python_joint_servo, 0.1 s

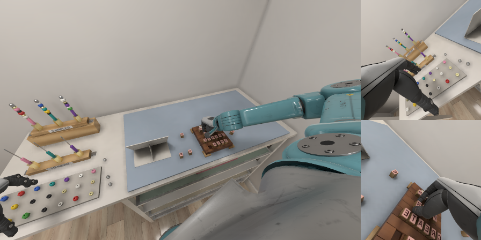R joints 50 87 -78 131 22 -56 87, 383 -386 47, 2 0 -100, 96 -29 2, 6, tips 16 32 125, 15 61 126, 7 45 63. L joints -37 122 25 135 48 -42 80, 427 256 161, 0 0 -100, -98 20 0, 96, tips 15 12 123, 21 -106 124, 4 -106 125. Torso joints 333. Base. Head -35 45. Camera 126 -47 551, 58 -41 -71, -57 -82 0
right.servo_j([0.869, 1.525, -1.369, 2.281, 0.379, -0.975, 1.518])
right.gripper.move(0.006)
right.move_thumb(0.016, 0.032, 0.125)
right.move_index(0.015, 0.061, 0.126)
right.move_middle(0.007, 0.045, 0.063)
left.servo_j([-0.637, 2.137, 0.439, 2.349, 0.846, -0.738, 1.398])
left.gripper.move(0.096)
left.move_thumb(0.015, 0.012, 0.123)
left.move_index(0.021, -0.106, 0.124)
left.move_middle(0.004, -0.106, 0.125)
torso.move(0.333)
base.move(0.000, 0.000, 0.000)
head.move(-0.611, 0.785)

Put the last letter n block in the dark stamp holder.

right.servo_j([0.869, 1.525, -1.369, 2.280, 0.378, -0.974, 1.519])
right.gripper.move(0.009)
right.move_thumb(0.016, 0.030, 0.125)
right.move_index(0.015, 0.062, 0.126)
head.move(-0.609, 0.785)
